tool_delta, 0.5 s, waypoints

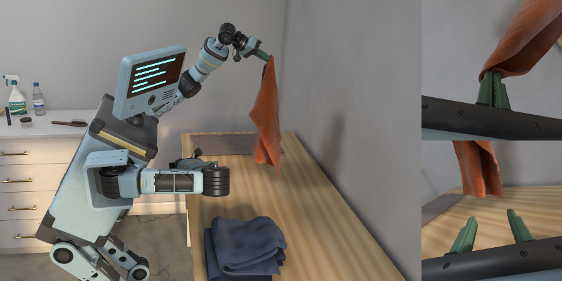R 49 783 1603, 82 16 55, 56 -2 -83, 52. L 249 359 1781, 86 50 9, -35 46 82, 3. Base. Camera 1772, 1 38 92, 100 -1 0

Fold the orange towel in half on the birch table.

R499500501 L500500501500500500499 B500500500
